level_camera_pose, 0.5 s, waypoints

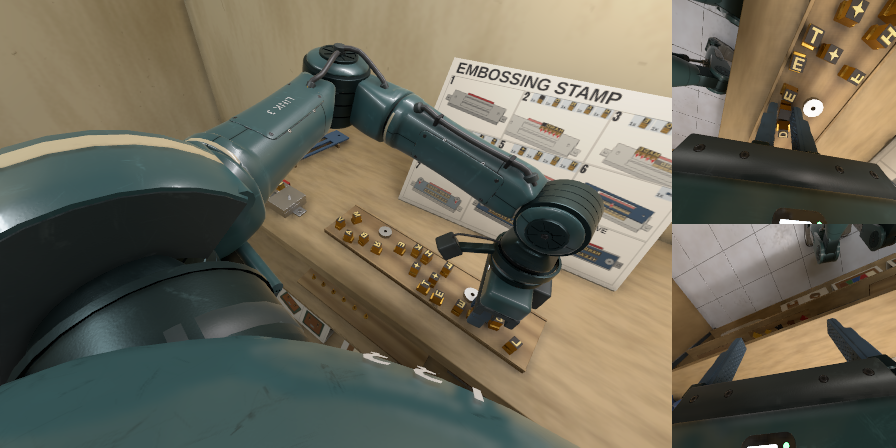R 438 182 -236, 0 100 0, -65 0 76, 110. L 221 407 196, -1 100 0, 50 0 86, 19. Base. Head 49 47. Camera 439, 0 73 68, 100 0 0
R610546191500600500435500576110 L555602299499600500550500586019 B500500500 E500500

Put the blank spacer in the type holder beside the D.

L555601299500600500550500586000
